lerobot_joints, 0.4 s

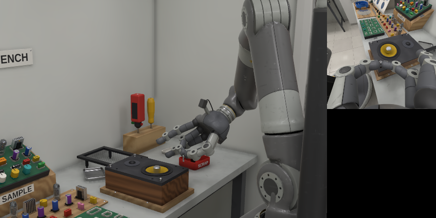R joints 13 13 -32 125 18 107 -89, 421 -54 922, 20 81 -54, 97 -26 -2, 1, tips 0 -15 158, 30 100 173, 0 10 161, -30 101 173. Torso joints 573. Base. Camera -342 869 1341, 66 -72 -23, -74 -68 1
{"j1.pos": 12.9, "j2.pos": 13.0, "j3.pos": -32.3, "j4.pos": 125.2, "j5.pos": 17.6, "j6.pos": 106.8, "j7.pos": -88.9, "grip.pos": 1, "thumb_x.pos": 0.0, "thumb_y.pos": -15.0, "thumb_z.pos": 157.7, "index_x.pos": 30.3, "index_y.pos": 100.3, "index_z.pos": 173.5, "middle_x.pos": 0.0, "middle_y.pos": 9.7, "middle_z.pos": 160.6, "ring_x.pos": -30.3, "ring_y.pos": 101.1, "ring_z.pos": 173.2, "t1.pos": 573.0, "forward.pos": 0.0, "left.pos": 0.0, "turn_left.pos": 0.0}

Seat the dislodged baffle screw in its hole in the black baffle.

{"j1.pos": 12.9, "j2.pos": 13.5, "j3.pos": -32.2, "j4.pos": 125.1, "j5.pos": 17.5, "j6.pos": 107.0, "j7.pos": -88.9, "grip.pos": 0, "thumb_x.pos": 0.0, "thumb_y.pos": -13.0, "thumb_z.pos": 156.7, "index_x.pos": 30.3, "index_y.pos": 107.5, "index_z.pos": 169.4, "middle_x.pos": 0.0, "middle_y.pos": 6.7, "middle_z.pos": 159.6, "ring_x.pos": -30.3, "ring_y.pos": 107.7, "ring_z.pos": 169.3, "t1.pos": 573.0, "forward.pos": 0.0, "left.pos": 0.0, "turn_left.pos": 0.0}
